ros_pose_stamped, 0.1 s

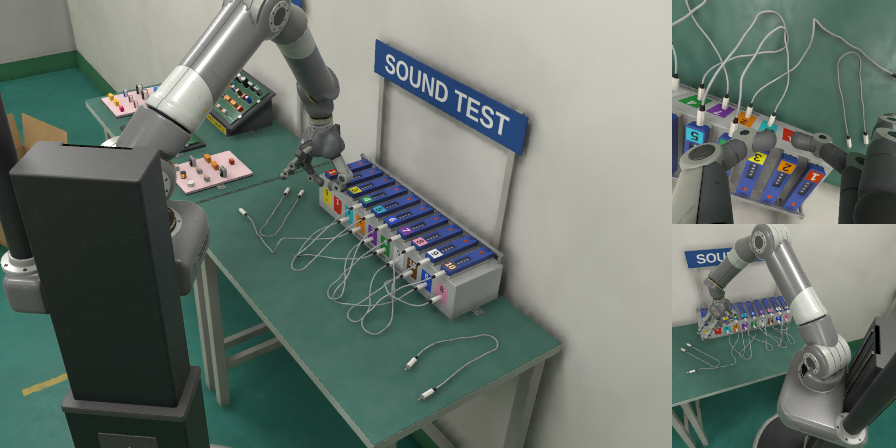R 591 -288 952, 1 -7 -100, 54 84 -6, 17, tips 0 -21 158, 30 121 160, 0 19 160, -30 124 157. Base. Camera -973 -443 1912, 82 7 -57, 9 -100 1
pose: {position: {x: 0.5909, y: -0.2884, z: 0.9524}, orientation: {x: 0.282, y: 0.959, z: -0.035, w: 0.014}}
gripper: {position: 0.0166}
thumb: {thumb_x: 0.0000, thumb_y: -0.0214, thumb_z: 0.1581}
index: {index_x: 0.0303, index_y: 0.1211, index_z: 0.1602}
middle: {middle_x: 0.0000, middle_y: 0.0186, middle_z: 0.1601}
ring: {ring_x: -0.0303, ring_y: 0.1243, ring_z: 0.1571}
base: {forward: 0.0000, left: 0.0000, turn_left: 0.000}

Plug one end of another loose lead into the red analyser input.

pose: {position: {x: 0.6453, y: -0.2569, z: 0.9530}, orientation: {x: 0.197, y: 0.980, z: -0.017, w: 0.011}}
gripper: {position: 0.0163}
thumb: {thumb_x: 0.0000, thumb_y: -0.0216, thumb_z: 0.1581}
index: {index_x: 0.0303, index_y: 0.1248, index_z: 0.1566}
middle: {middle_x: 0.0000, middle_y: 0.0187, middle_z: 0.1600}
ring: {ring_x: -0.0303, ring_y: 0.1244, ring_z: 0.1569}
base: {forward: 0.0002, left: 0.0000, turn_left: -0.001}
